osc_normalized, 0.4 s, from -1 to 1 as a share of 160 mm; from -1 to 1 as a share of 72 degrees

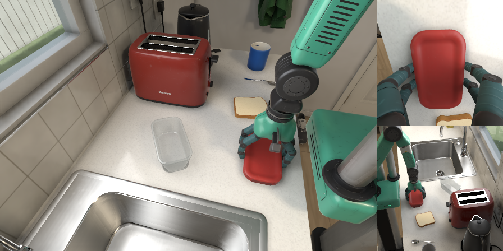R 49 289 20, -1 0 -100, 0 100 0, 93, tips 18 -57 148, 18 53 147, -18 53 147, -18 -56 147. Camera -337 397 502, 66 18 -73, 25 -97 -1

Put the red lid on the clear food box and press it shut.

[-0.005, 0.045, 0.250, 0.000, 0.000, 0.007, -0.23, 0.000, 0.021, -0.005, 0.000, -0.034, -0.006, 0.000, -0.033, -0.006, 0.000, 0.030, -0.007]
